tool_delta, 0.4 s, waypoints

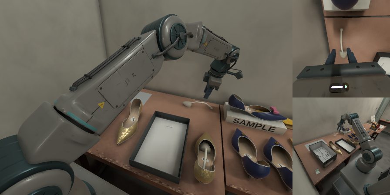R 317 348 608, -5 97 23, -31 20 -93, 36. Base. Camera 449, 0 52 85, 100 -1 0

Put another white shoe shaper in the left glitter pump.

R498500569500500501500 B500500500
